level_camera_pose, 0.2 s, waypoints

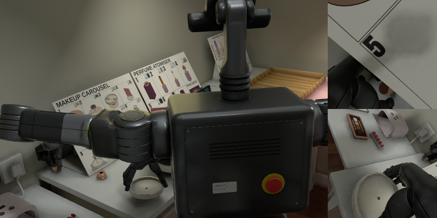R -97 692 1061, 0 100 0, -100 0 -2, 96, tips 14 -16 121, 21 107 123, 4 105 125, -13 100 121, -28 100 105. L -447 713 1261, 1 100 0, 66 0 -76, 44, tips 15 -17 124, 24 -76 125, 6 -76 126, -10 -40 66, -22 -39 59. Base. Camera 1524, -2 37 93, 100 6 0
R476673515500600500400500498096t500500500i500500500m500500500r500500500l500500500 L388678565501600500566500424044t500500500i500500500m500500500r500500500l500500500 B500500500

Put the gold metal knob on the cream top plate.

R476673515500600500400500499093t500517504i499490503m500495501r501497501
